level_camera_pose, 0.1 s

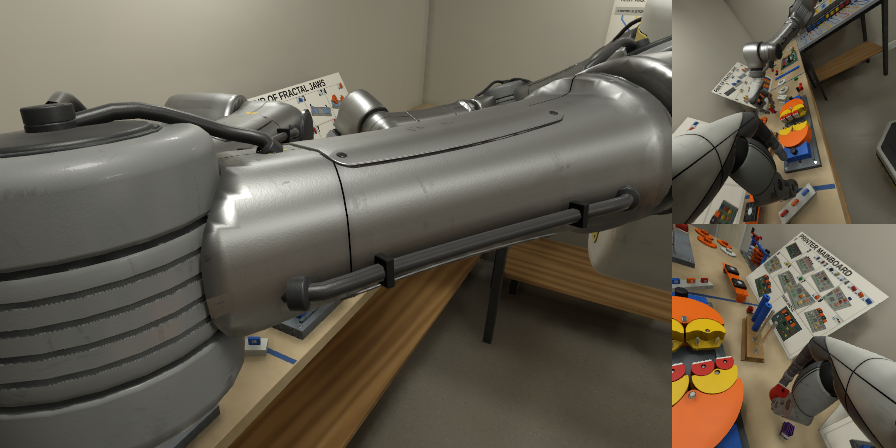R -54 456 948, 0 100 0, -99 0 -12, 7, tips 16 34 134, 17 67 136, 7 47 72, -11 44 63. L -93 349 595, 0 100 0, -19 0 -98, 18, tips 15 -27 134, 16 -75 136, 7 -47 80, -11 -44 71. Base. Camera 533, 0 45 89, 100 0 0
R486614487500600500401500488007t500500500i500500500m500500500r500500500 L477587399500600500481500402018t500500500i500500500m500500500r500500500 B500500500

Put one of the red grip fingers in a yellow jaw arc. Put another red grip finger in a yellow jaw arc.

R490606481500600500404500472000t501508498i501492498m500500498r500500499
